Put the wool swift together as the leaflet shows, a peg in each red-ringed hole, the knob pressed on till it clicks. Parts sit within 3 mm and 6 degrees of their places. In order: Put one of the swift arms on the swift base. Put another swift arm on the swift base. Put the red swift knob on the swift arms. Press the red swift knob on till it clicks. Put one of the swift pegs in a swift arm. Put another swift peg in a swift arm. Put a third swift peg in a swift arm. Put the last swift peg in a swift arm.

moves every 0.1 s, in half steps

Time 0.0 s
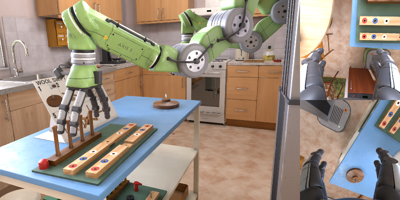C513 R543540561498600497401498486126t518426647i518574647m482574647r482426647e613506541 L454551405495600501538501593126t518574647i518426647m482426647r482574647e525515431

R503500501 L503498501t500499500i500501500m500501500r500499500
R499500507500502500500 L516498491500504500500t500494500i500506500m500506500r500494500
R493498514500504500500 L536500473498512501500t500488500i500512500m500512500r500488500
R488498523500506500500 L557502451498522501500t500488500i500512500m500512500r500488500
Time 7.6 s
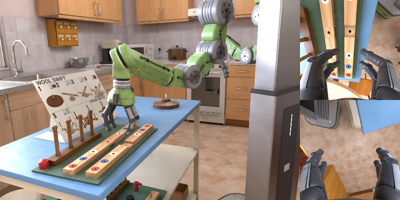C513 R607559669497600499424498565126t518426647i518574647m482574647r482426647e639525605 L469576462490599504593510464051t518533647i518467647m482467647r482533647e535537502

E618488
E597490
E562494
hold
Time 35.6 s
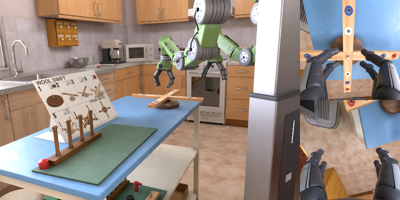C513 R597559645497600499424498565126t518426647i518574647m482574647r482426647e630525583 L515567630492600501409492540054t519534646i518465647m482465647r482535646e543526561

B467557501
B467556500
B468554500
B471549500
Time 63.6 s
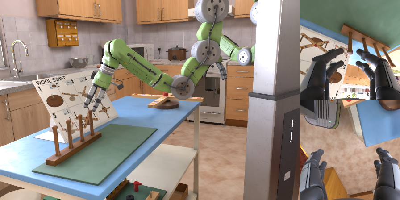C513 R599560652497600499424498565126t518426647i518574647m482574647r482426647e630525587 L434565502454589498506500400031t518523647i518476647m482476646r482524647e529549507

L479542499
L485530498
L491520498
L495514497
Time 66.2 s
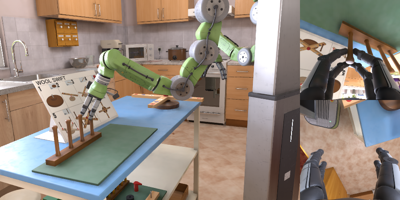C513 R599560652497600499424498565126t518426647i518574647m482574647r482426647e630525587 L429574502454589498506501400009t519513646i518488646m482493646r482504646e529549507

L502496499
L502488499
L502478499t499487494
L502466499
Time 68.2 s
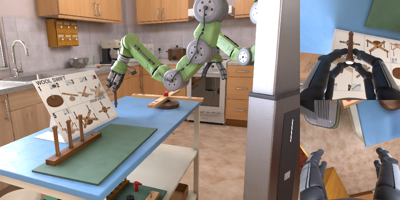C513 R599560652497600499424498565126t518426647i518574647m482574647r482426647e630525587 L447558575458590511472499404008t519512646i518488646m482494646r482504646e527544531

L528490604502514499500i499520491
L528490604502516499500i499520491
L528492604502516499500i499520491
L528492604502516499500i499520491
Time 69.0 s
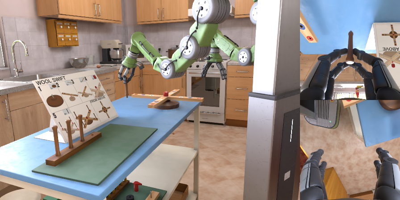C513 R599560652497600499424498565126t518426647i518574647m482574647r482426647e631525587 L458555621461590520453500412008t519512646i518488646m482494646r482504646e525533553

L526490605502516501500i499520491
L526490605502514501500i499520491
L527490602503514503500i499520491
L527490602503516503500i499520491
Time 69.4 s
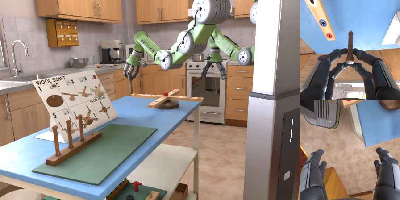C513 R599560652497600499424498565126t518426647i518574647m482574647r482426647e631525587 L464554644463590524444499417008t519512646i518488646m482494646r482504646e525523566

L525492601504516501500i499520491
L522502589504512501500i499520491
L517514572503510503500i499520491
L509524541i499520491
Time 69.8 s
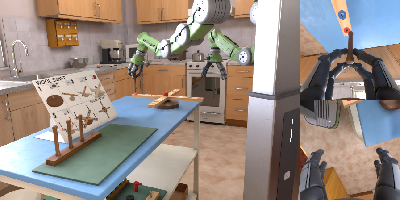C513 R599560652497600499424498565126t518426647i518574647m482574647r482426647e631525587 L468555663464589528437499423008t519512646i518488646m482494646r482504646e525509577

L503526512i499520491
L499518496504502499500i499520491
Li499520491
Li499520491
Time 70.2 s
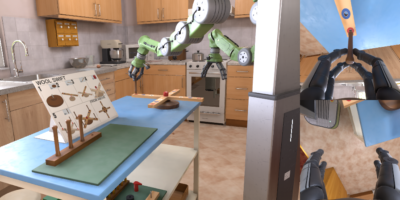C513 R599560652497600499424498565126t518426647i518574647m482574647r482426647e631525587 L469559665465589530436500424008t519512646i518488646m482494646r482504646e526508577

Li499520491
Li499520491
Li499520491
L500498494i499520491
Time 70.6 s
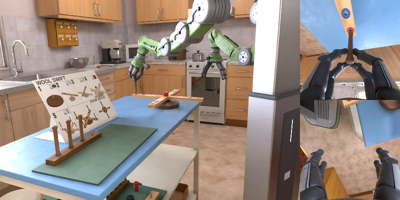C513 R599560652497600499424498565126t518426647i518574647m482574647r482426647e631525587 L469559666465589530435500424008t519512646i518488646m482494646r482504646e525508577

Li499520491
L498498494i499520491
Li499520491
Li499520491
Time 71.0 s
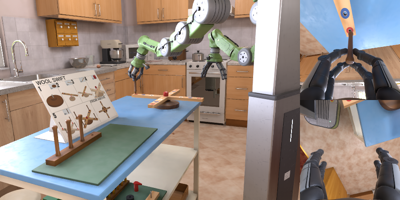C513 R599560652497600499424498565126t518426647i518574647m482574647r482426647e631525587 L468559665465589530435500424008t519512646i518488646m482494646r482504646e525509577

Li499520491
L503498497i499520491
L506500498i499520491
L506502498i499520491
L504504499i499520491
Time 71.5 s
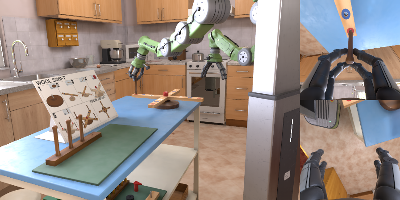C513 R599560652497600499424498565126t518426647i518574647m482574647r482426647e631525587 L469559665465589530435500424008t519512646i518488646m482494646r482504646e526509577

L501506498i499520491
L501508498i499520491
L501508496i499520491
L501508496i499520491
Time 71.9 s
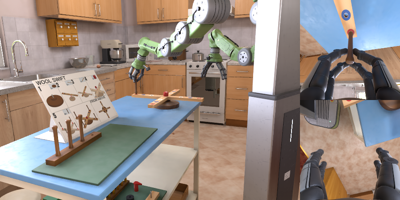C513 R599560652497600499424498565126t518426647i518574647m482574647r482426647e631525587 L469562665465589530435500424008t519512646i518488646m482494646r482504646e526509577

L501508496i499520491
L501508498i499520491
L501506498i499520491
L501504498i499520491
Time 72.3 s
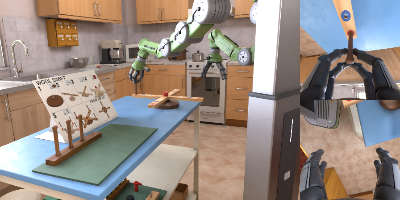C513 R599560652497600499424498565126t518426647i518574647m482574647r482426647e631525587 L469564666465589530435500424008t519512646i518488646m482494646r482504646e526509577

L501502496i499520491
L501500496i499520491
Li499520491
Li499520491
Li499520491
Lt500493498i499510496m500509496r500491496
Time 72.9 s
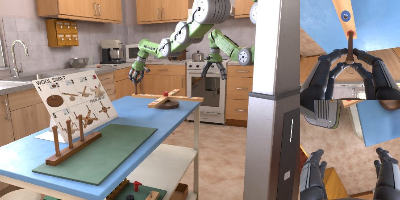C513 R599560652497600499424498565126t518426647i518574647m482574647r482426647e631525587 L469564666465589530435500424008t519512646i518488646m482494646r482504646e526509577

Lt500499500i500501500m500501500r500499500
Lt500501500i500499500m500499500r500501500
Lt500501500i500498500m500499500r500501500
Lt500502499i500498499m500498499r500502499
Lt500503499i500498499m500498499r500502499
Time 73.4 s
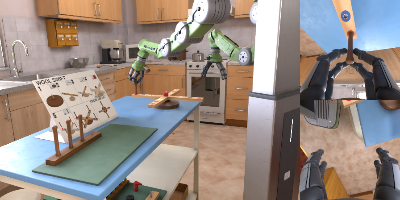C513 R599560652497600499424498565126t518426647i518574647m482574647r482426647e631525587 L469564666465589530435500424014t519515646i518485646m482491646r482507646e526509577

Lt500509500i500492500m500488500r500513500
Lt500509501i500491501m500486501r500516501
Lt500506501
hold
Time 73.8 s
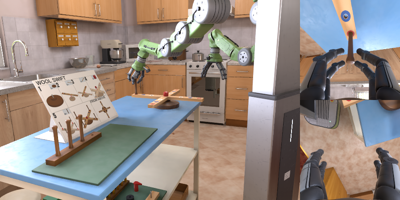C513 R599560652497600499424498565126t518426647i518574647m482574647r482426647e631525587 L469564666465589530435500424030t519523647i518477647m482479646r482521647e526509577

Li500499500m500497500
hold
L504494493m500499500
L511484489
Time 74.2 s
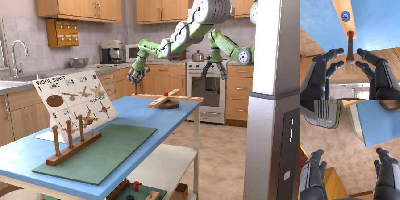C513 R599560652497600499424498565126t518426647i518574647m482574647r482426647e631525587 L470563665465589530436500424031t519524647i518477647m482477646r482523647e526510577

L521468476
L529448455502498499500
L521450430501494498500
L498474405503490495500
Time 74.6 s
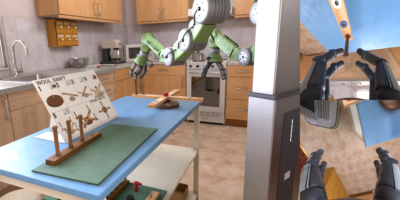C513 R599560652497600499424498565126t518426647i518574647m482574647r482426647e631525587 L474554655465588531437502422031t519524647i518477647m482477646r482523647e529520570

L479494390504486493500
L472504385504486491500
L470504386504486491500
L470504388502486491500
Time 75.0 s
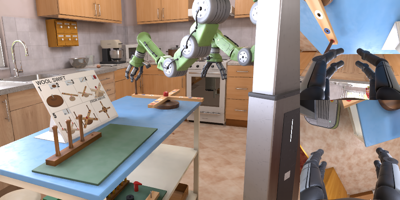C513 R599560652497600499424498565126t518426647i518574647m482574647r482426647e631525587 L468555631467589531446509417031t519524647i518477647m482477646r482523647e528533556

L472504387500484494500
L472504385500484494500
L472504385499484496500
L470504388499484496500
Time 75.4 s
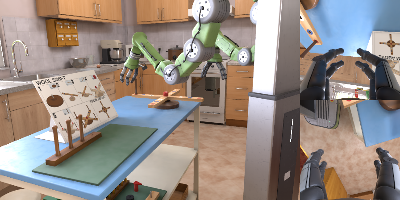C513 R599560652497600499424498565126t518426647i518574647m482574647r482426647e631525587 L462556608467590529455512411031t519524647i518477647m482477646r482523647e528540543

L472504387497484497500
Re499498502 L472504385498482499500e498522455
L472504387496482499500e501520458
L472504387494482500500e504514460
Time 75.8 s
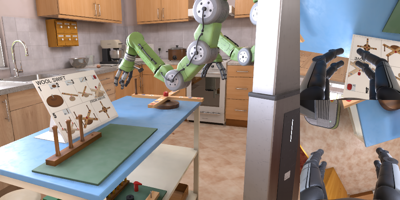C513 R599560652497600499424498565126t518426647i518574647m482574647r482426647e631525587 L456556584464590524467511406031t519524647i518477647m482477646r482523647e529544533

L470502388494482502500e504508460
L472506385496482501500e506510459
L472504387496482501500e504510462
L472504387496482501500e503508464
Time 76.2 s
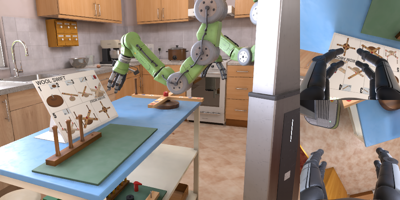C513 R599560652497600499424498565126t518426647i518574647m482574647r482426647e631525587 L450557560461591517479509403031t519524647i518477647m482477646r482523647e530547524

L472504387495482503500e503506466
L473502389495482503500e502504468
L475502389495484503500e498504469
L475502389497484503500e497502472
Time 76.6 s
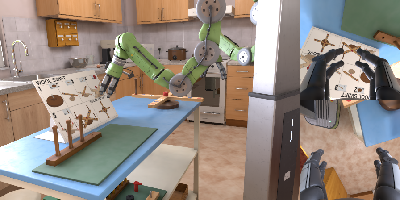C513 R599560652497600499424498565126t518426647i518574647m482574647r482426647e631525587 L444558537458590510490506401031t519524647i518477647m482477646r482523647e531548516

L475504389496482501500e495500472
L473504391494482502500e491498473
L473502389495482503500e489500474
L473502389495482503500e488500472
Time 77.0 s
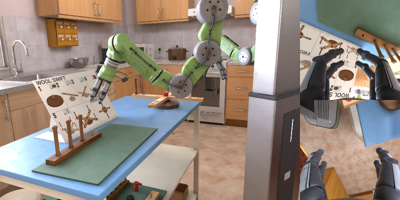C513 R599560652497600499424498565126t518426647i518574647m482574647r482426647e631525587 L438559513455590502503504400031t519524647i518477647m482477646r482523647e529548510

L475502391495482503500e485498473
L475502391495482503500
L478502400495484503500
L482500416497486505500
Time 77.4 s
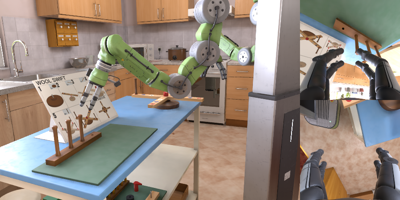C513 R598559652497600499424498565126t518426647i518574647m482574647r482426647e630525587 L432560491454589494515501401031t519524647i518477647m482477646r482523647e525547504

L488500445497490503500
L496500476
hold
hold
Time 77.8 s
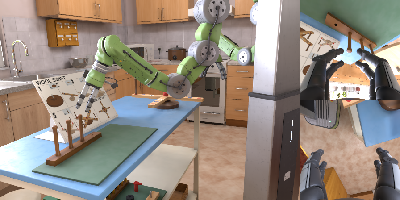C513 R598560652497600499424498565126t518426647i518574647m482574647r482426647e630525587 L431560486454588492518500402031t519524647i518477647m482477646r482523647e524546502

hold
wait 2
L504498501
hold
hold
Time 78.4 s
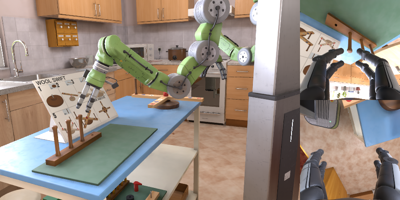C513 R598560652497600499424498565126t518426647i518574647m482574647r482426647e630525587 L431560486454588492518500402031t519524647i518477647m482477646r482523647e524546502

hold
L492512500501500502500
L481526499
L475538498501502502500
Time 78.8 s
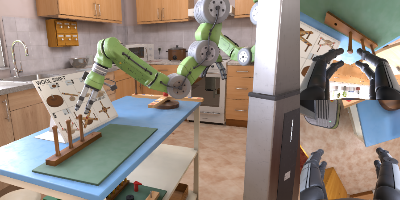C513 R599560652497600499424498565126t518426647i518574647m482574647r482426647e630525587 L429563486453588492518500402031t519524647i518477647m482477646r482523647e524547502

L476544496
L480540495
L486530495
L491520498
